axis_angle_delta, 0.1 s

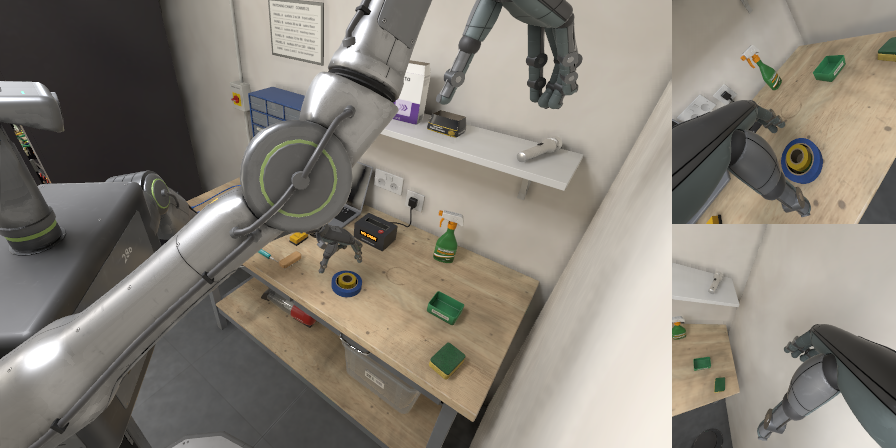R 709 22 821, 0 0 -100, 100 0 0, 114, tips 18 -13 147, 25 124 148, 5 125 149, -15 125 145, -33 123 122. L 569 430 144, 1 0 -100, -94 -35 -1, 114, tips 18 13 147, 29 -124 148, 7 -125 149, -12 -48 79, -25 -46 71. Camera 439 -445 957, 10 80 -59, 99 -11 2

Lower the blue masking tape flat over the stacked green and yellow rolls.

right position: 0.0 0.0 0.0; rotation: 0.64 -0.77 0.01 0.1
left position: -0.5 -0.6 0.3; rotation: -0.35 0.94 -0.05 0.5; thumb: 0.0 0.0 0.0; index: 0.0 0.0 0.0; middle: 0.0 0.0 0.0; ring: 0.0 0.0 0.0; little: 0.0 0.0 0.0
